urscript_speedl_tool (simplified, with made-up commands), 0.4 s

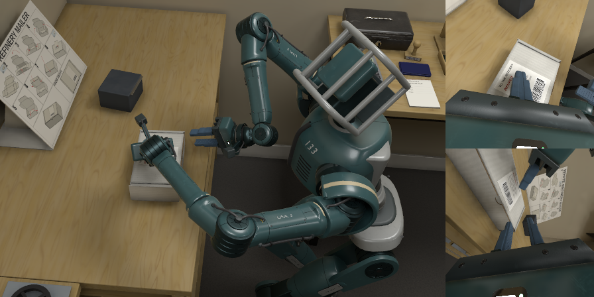R -40 1076 1082, -90 35 27, -35 -94 4, 30. L -170 1093 1050, -16 70 70, 97 -2 24, 0. Base. Camera 2050, 2 72 70, 100 -3 0

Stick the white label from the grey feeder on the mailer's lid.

right: speedl(in_tool([-0.089, 0.033, -0.049, 0.18, 0.00, -0.06]), a=5)
right: rq_move(185)
left: speedl(in_tool([-0.039, 0.034, 0.025, 0.00, 0.00, 0.00]), a=5)
left: rq_move(254)
set_base([0.000, 0.000, 0.000])
